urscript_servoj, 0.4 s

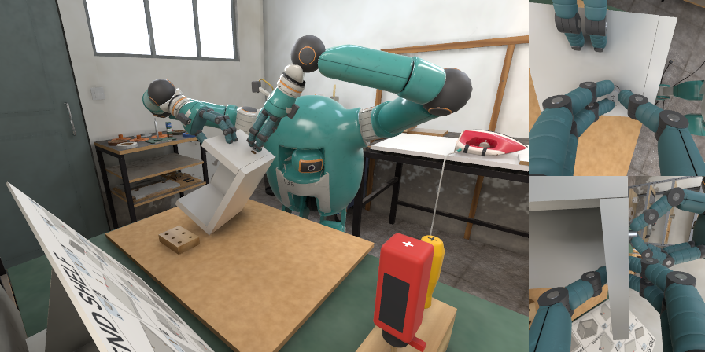R joints 109 90 -65 112 147 -53 -48, 469 -103 247, 6 85 -53, 3 53 85, 11, tips 0 -14 145, 12 15 146, -12 15 146. L joints 127 58 -65 102 -58 73 -106, 440 -30 245, -4 -54 -84, -100 5 1, 4, tips 0 10 146, 12 -11 147, -12 -10 147. Torso joints 392. Base. Camera 1069 255 391, -87 -37 -32, -39 92 -3
servoj([1.9107, 1.5724, -1.1304, 1.9497, 2.5586, -0.9218, -0.8392]) # right
rq_move(232) # right
set_thumb([0.000, -0.014, 0.145]) # right
set_index([0.012, 0.015, 0.146]) # right
set_middle([-0.012, 0.015, 0.146]) # right
servoj([2.2190, 1.0201, -1.1396, 1.7884, -1.0133, 1.2764, -1.8426]) # left
rq_move(248) # left
set_thumb([0.000, 0.010, 0.146]) # left
set_index([0.012, -0.011, 0.147]) # left
set_middle([-0.012, -0.010, 0.147]) # left
set_torso([0.392])
set_base([0.000, 0.000, 0.0000])

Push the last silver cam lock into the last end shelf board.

servoj([1.9120, 1.5731, -1.1299, 1.9488, 2.5589, -0.9231, -0.8381]) # right
rq_move(255) # right
set_thumb([0.000, 0.016, 0.128]) # right
set_index([0.012, -0.008, 0.135]) # right
set_middle([-0.012, -0.010, 0.135]) # right
servoj([2.2125, 1.0172, -1.1477, 1.7953, -1.0201, 1.2667, -1.8196]) # left
rq_move(255) # left
set_thumb([0.000, 0.006, 0.144]) # left
set_index([0.012, -0.007, 0.145]) # left
set_middle([-0.012, -0.007, 0.146]) # left
set_base([0.000, 0.000, -0.0003])
